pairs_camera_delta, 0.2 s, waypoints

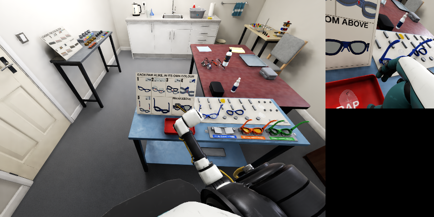R 178 81 794, -12 54 83, 69 -56 46, 54, tips 15 12 124, 24 81 125, 6 82 125, -10 40 66, -21 39 60. Base. Head -23 47. Camera 714, 0 -68 -73

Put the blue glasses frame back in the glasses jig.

position x=+0 y=+0 z=+0 rotation rx=+0.0 ry=-0.1 rz=+0.1 grip=+1 thumb thumb_x=+0 thumb_y=+0 thumb_z=+0 index index_x=+0 index_y=+0 index_z=+0 middle middle_x=+0 middle_y=-1 middle_z=+0 ring ring_x=+0 ring_y=+0 ring_z=+0 little little_x=+0 little_y=+0 little_z=-1 | base forward=-21 left=-30 turn_left=+2.6
